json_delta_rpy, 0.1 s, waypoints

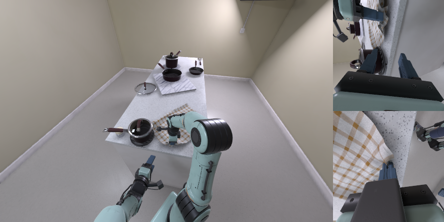R 245 -382 942, 0 0 -100, -66 75 0, 3. L 241 -195 975, 40 -79 -47, -21 42 -88, 55. Camera 11 -60 1623, 48 -54 -69, -75 -67 0

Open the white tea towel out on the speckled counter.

{"right": {"position": {"x": -0.8, "y": -1.2, "z": 1.8}, "rotation": {"roll": 0.1, "pitch": 0.0, "yaw": 0.1}, "grip": 0.06}, "left": {"position": {"x": -1.2, "y": -0.6, "z": -0.7}, "rotation": {"roll": 0.2, "pitch": -0.2, "yaw": 0.1}}}
